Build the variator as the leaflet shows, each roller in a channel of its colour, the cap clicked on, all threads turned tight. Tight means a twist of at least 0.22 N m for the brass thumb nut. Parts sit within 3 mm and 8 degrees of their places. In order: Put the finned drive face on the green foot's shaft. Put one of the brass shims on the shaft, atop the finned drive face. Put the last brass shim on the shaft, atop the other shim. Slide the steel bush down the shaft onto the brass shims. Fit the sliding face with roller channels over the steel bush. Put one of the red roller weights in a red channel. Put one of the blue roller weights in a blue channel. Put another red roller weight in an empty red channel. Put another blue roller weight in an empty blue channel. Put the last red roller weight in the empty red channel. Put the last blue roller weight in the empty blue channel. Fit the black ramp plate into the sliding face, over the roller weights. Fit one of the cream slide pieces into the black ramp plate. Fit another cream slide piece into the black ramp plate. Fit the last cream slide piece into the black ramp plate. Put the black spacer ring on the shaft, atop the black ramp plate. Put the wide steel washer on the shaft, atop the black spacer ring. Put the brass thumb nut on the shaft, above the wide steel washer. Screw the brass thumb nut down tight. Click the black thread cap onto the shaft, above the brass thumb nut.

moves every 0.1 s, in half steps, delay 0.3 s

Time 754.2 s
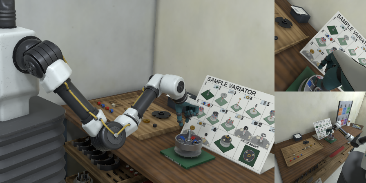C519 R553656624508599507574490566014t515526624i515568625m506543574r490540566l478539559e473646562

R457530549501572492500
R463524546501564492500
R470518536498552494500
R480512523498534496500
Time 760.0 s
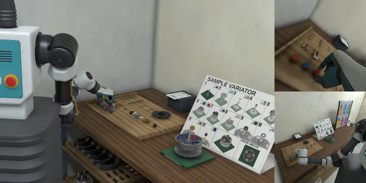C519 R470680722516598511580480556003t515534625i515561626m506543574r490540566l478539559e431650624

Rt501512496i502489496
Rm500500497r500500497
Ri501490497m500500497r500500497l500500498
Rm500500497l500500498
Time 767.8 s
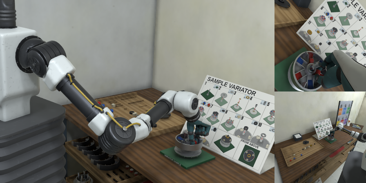C519 R564668604502600499564500577002t515535624i516559625m507545563r490543556l478542551e488631534

Rt499499500i500501500
Rt500497500i500503500
Rt500497500i500503500
hold
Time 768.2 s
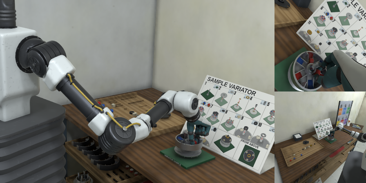C519 R564668604502600499564500577003t515534624i515560625m507545563r490543556l478542551e488631534

hold
hold
Ri499501500
Ri499502500
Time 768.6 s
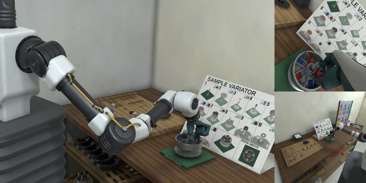C519 R564668604502600499564500577008t515531624i516563625m507545563r490543556l478542551e488631534

hold
Ri500501500
hold
hold
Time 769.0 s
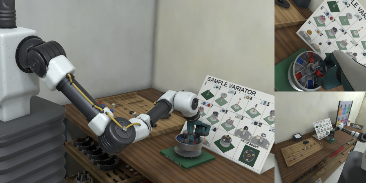C519 R564668604502600499564500577008t515531624i515564625m507545563r490543556l478542551e488631534

R498470502i500499500
R496444502
R491418507502504498500t500499500m500500502r500499502l500499501
R483418517502512498500t500496500i500503500m500497504r500497503l501498505
R470442536504526496500t500495500m500500505r500498506l500499504
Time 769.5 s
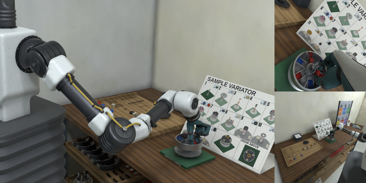C519 R564666605501600499564500577008t515531624i515564625m507545563r490543556l478542551e488630534

R458476553506538496500i500503500m500500504r500499504l501498504
R447504569509546493500m500502505l501499504
R441514574507552490500m500500506r500500502l501500504
R439518576505554490500r500500502
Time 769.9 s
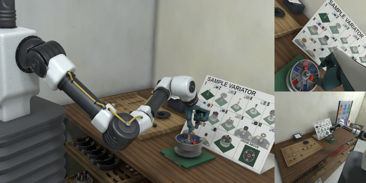C519 R561652608503600500570498571011t515528624i515566625m507543566r490540559l478540554e491627534

R439516574505554490500m500499503r500500502l500500502
R450514561503544490500r500500502
R461510546501532492500r500500502
R478506523500518496500r500500502
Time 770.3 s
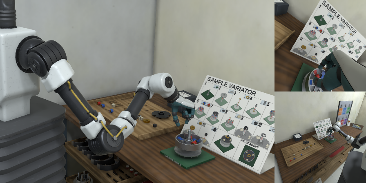C519 R551654621509600504590490543014t515526624i515568625m507544573r490540563l479539559e476646557

hold
R498498500
hold
R496496502
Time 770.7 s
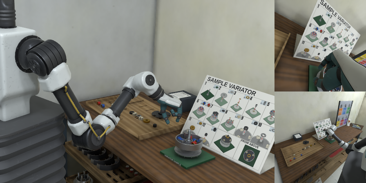C519 R543657631515599503597485521014t515526624i515568625m507543574r490540565l479539560e461652577

hold
hold
hold
R496496500
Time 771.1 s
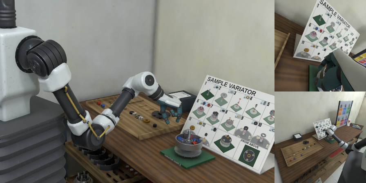C519 R543657631515599503597485520014t515526624i515568625m507543574r490540566l479539560e461652577

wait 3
B500500503
B500500512
B500500524
B500500537
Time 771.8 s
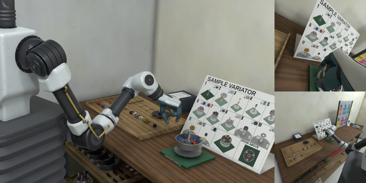C519 R543657631515599503597485520014t515526624i515568625m507543574r490540566l479539560e461652577

B500500549
B500500560
B500500567
B500500573
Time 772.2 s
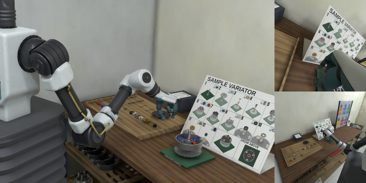C519 R539657643514599504595485528014t515526624i515568625m507543574r490540566l479539560e461652582

B500500576
B500500577
B500500576
B500500573
